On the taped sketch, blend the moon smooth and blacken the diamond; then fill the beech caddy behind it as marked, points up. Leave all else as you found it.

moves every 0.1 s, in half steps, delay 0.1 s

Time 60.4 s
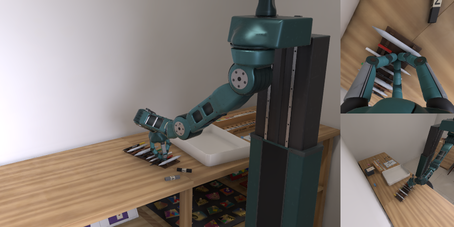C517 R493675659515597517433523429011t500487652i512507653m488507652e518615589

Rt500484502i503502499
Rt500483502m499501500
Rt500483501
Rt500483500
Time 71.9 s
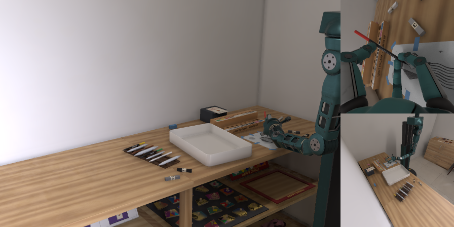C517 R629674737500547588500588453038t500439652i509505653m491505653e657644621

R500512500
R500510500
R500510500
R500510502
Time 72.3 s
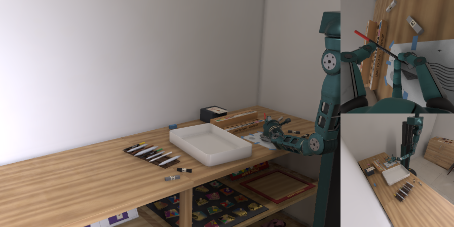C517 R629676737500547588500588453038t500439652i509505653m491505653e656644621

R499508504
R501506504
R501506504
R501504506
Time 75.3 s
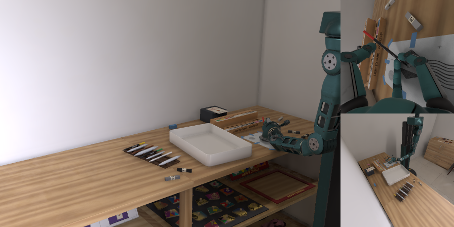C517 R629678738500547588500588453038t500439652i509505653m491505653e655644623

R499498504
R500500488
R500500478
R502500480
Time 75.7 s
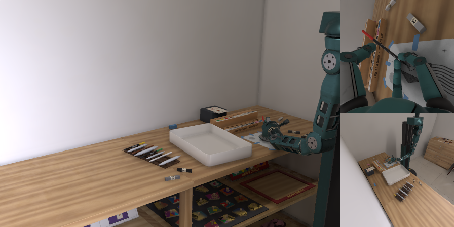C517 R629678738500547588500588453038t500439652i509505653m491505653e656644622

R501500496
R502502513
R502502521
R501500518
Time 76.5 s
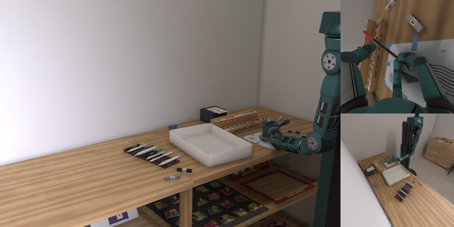C517 R629678738500547588500588453038t500439652i509505653m491505653e656644622

R499500496
R500502512
R502500521
R501500518
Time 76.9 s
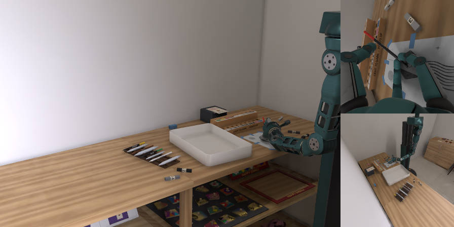C517 R629678738500547588500588453038t500439652i509505653m491505653e656644623

R499500504
R501500486
R502500478
R502500480
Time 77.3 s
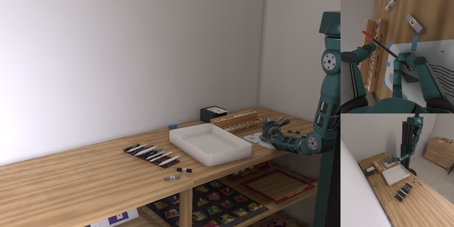C517 R629678738500547588500588453038t500439652i509505653m491505653e656644622

R501500496
R500502512
R500500520
R501500518
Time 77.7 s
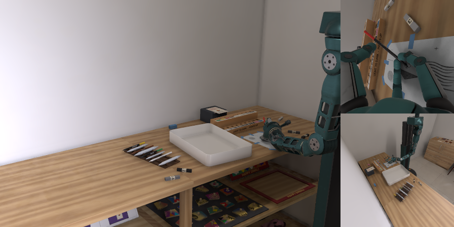C517 R629678738500547588500588453038t500439652i509505653m491505653e656644623

R501500504
R502500488
R500500480
R499500482
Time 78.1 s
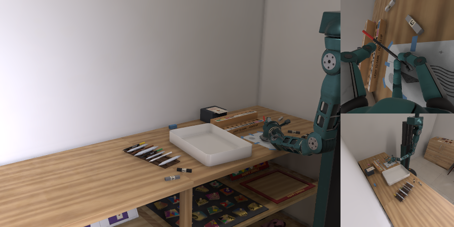C517 R630678738500547588500588453038t500439652i509505653m491505653e656644622

R501500496
R502502511
R500502520
R501500518
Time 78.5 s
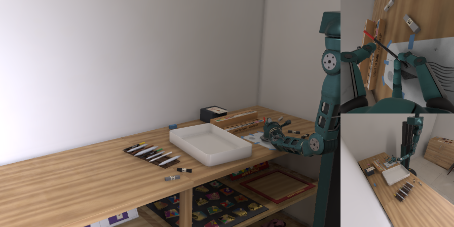C517 R630678738500547588500588453038t500439652i509505653m491505653e656644623

R501498504
R500498488
R499500482
R501502484
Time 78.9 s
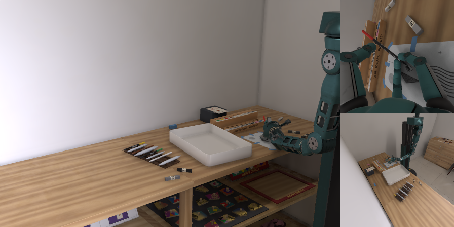C517 R630678738500547588500588453038t500439652i509505653m491505653e656644622

hold
hold
hold
R502500502
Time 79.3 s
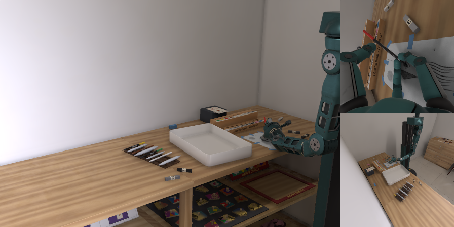C517 R630678736500547588500588453038t500439652i509505653m491505653e657644621

R500500508
R501500516
R501500518
R501500504
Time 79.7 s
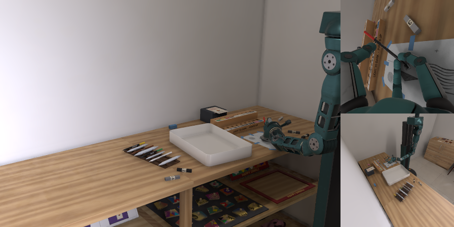C517 R630678738500547588500588453038t500439652i509505653m491505653e656644623

R500500488
R500500478
R502500480
R501500496
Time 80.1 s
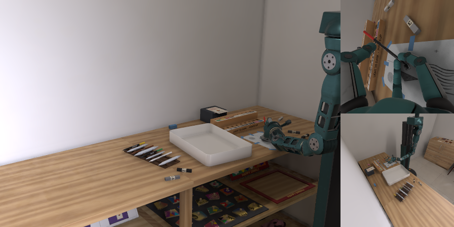C517 R630678736500547588500588453038t500439652i509505653m491505653e657644620

R500500512
R500500520
R503500519
R501500504
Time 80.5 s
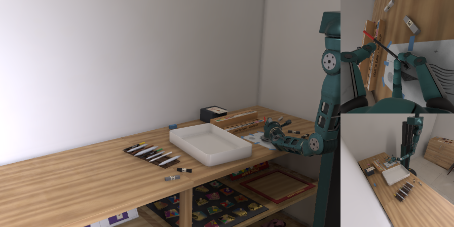C517 R631678738500547588500588453038t500439652i509505653m491505653e656644623

R500500488
R500500480
R502500480
R501502494
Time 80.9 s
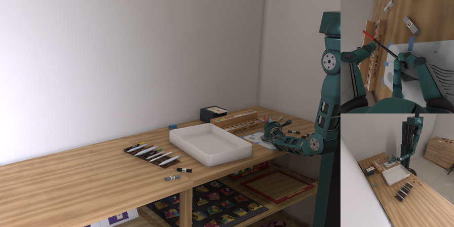C517 R631678736500547588500588453038t500439652i509505653m491505653e657644620

R500502512
R500500520
R503500519
R501500504
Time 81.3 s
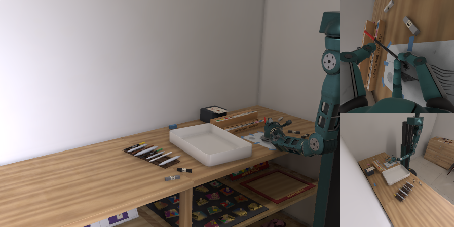C517 R631678738500547588500588453038t500439652i509505653m491505653e656644622

R500498488
R502500480
R501502482
R495502493
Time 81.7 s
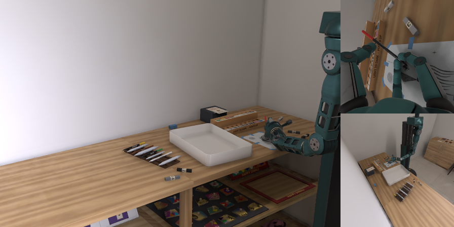C517 R631678736500547588500588453038t500439652i509505653m491505653e657644620

R487500504
R480500506
R482500507
R496500501
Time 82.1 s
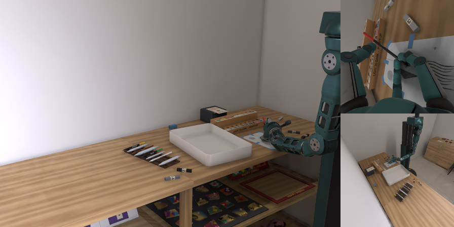C517 R628678736500547588500588453038t500439652i509505653m491505653e656644622

R511500496
R519500496
R519500496
R504500501
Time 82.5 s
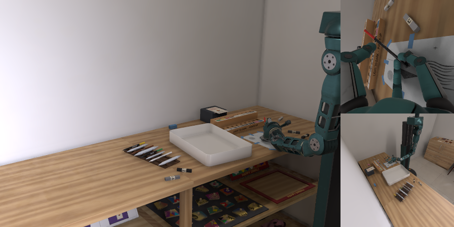C517 R631678736500547588500588453038t500439652i509505653m491505653e657644620

R489500504
R480500506
R482500507
R495500503
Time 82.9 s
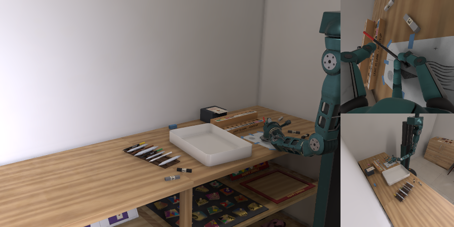C517 R628678737500547588500588453038t500439652i509505653m491505653e656644622

R511500498
R519500496
R519500496
R504500499
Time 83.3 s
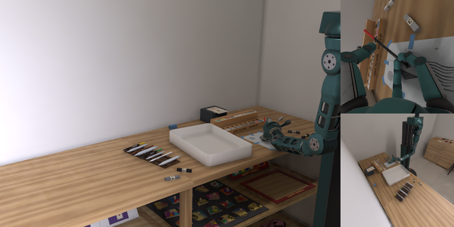C517 R631678736500547588500588453038t500439652i509505653m491505653e657644620

R489500504
R480500506
R482502507
R496500501
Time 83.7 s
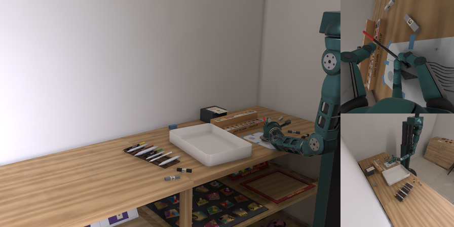C517 R629678737500547588500588453038t500439652i509505653m491505653e656644622

R511500498
hold
R504500499
hold
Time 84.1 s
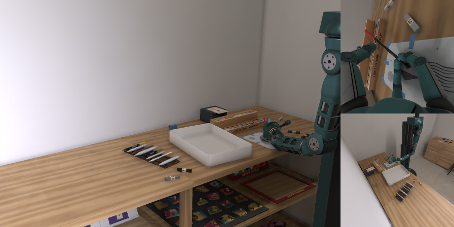C517 R630678737500547588500588453038t500439652i509505653m491505653e656644622

hold
R509500498
R517500495
R506500499
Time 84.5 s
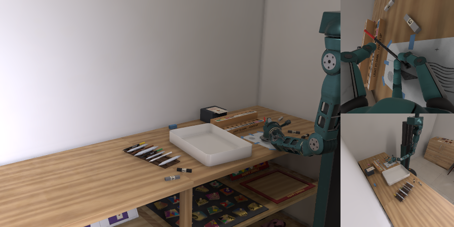C517 R631678737500547588500588453038t500439652i509505653m491505653e657644620

R489500504
R480500508
R480500506
R496500501
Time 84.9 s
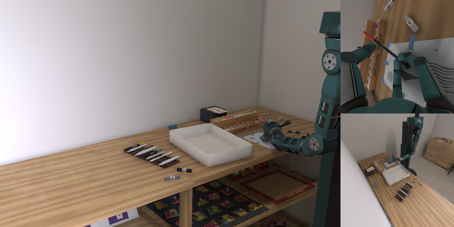C517 R629678738500547588500588453038t500439652i509505653m491505653e656644623

R513500498
R519500496
R517500495
R504500499
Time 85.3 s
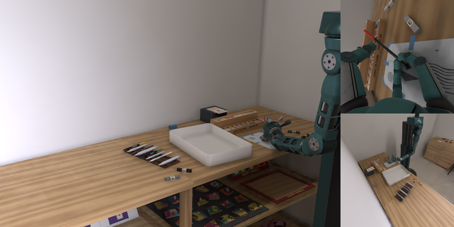C517 R631678737500547588500588453038t500439652i509505653m491505653e657644621

R489500504
R480500506
R482500507
R495500503
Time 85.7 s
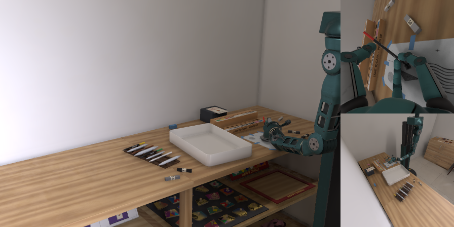C517 R629678738500547588500588453038t500439652i509505653m491505653e656644623

R511500498
R519500496
R517500495
R504500499
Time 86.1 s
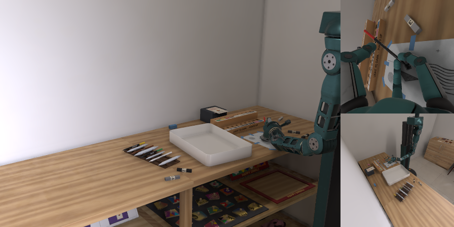C517 R631678737500547588500588453038t500439652i509505653m491505653e657644621

R489500504
R480500506
R482500507
R495500503
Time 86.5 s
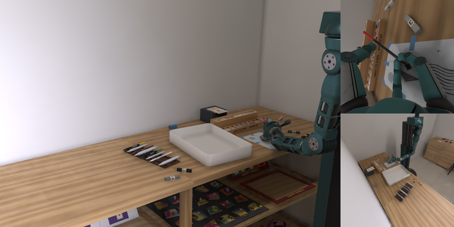C517 R629678738500547588500588453038t500439652i509505653m491505653e655644623

R511500498
R520500494
R519500496
R504500501
